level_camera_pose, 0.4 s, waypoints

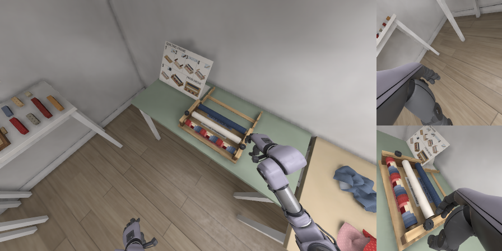R 306 605 201, -1 100 0, 1 0 100, 46, tips 15 16 124, 23 77 125, 5 77 125, -11 40 66, -27 38 59. L -250 844 -181, -1 97 -26, 58 -20 -79, 96, tips 15 12 123, 26 -105 124, 5 -106 125, -16 -106 122, -40 -102 103. Base. Camera 1597, 0 88 47, 100 0 0
R576651300499600500501500600046t500500500i500500500m500500500r500500500l500500500 L437711205499597474558480421096t500500500i500500500m500500500r500500500l500500500 B500500500

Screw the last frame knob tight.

R576651300499600500501500600047t499499500 L437711205499597475558480421096
